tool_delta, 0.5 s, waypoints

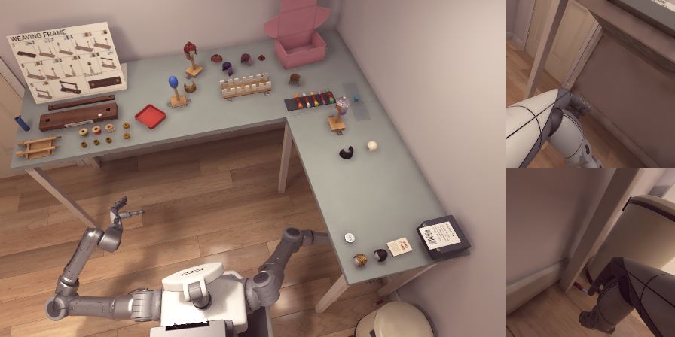R 603 1817 455, 16 99 -5, 45 -12 -88, 18, tips 15 27 134, 17 75 135, 7 47 81, -11 44 71. L -583 1420 689, 55 43 72, 82 -14 -55, 104, tips 9 10 133, 25 -112 135, 6 -113 135, -11 -113 131. Base. Camera 1954, -1 85 53, 100 1 0

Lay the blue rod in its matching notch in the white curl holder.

R453544564500499500500t500500500i500500500m500500500r500499500 L500500500
